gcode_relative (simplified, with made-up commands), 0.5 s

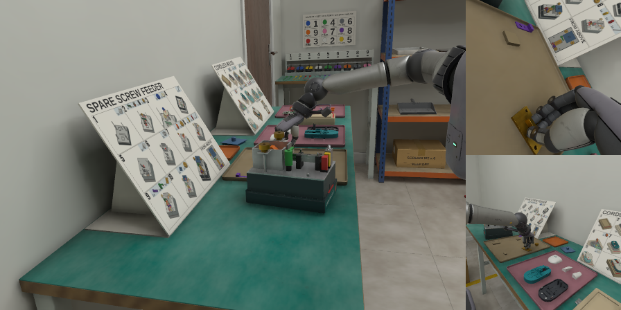R 463 -413 20, 0 0 -100, 90 44 0, 1, tips 13 33 104, 19 48 105, 6 45 105, -8 34 52. Base. Camera 311 701 369, 27 -91 -30, -96 -26 -6

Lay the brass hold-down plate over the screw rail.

G91 G1 X-8.2 Y26.4 Z45.2 A0.1 B0.0 C6.2 S0.0
M100 (ring) 0.0 0.0 -2.0
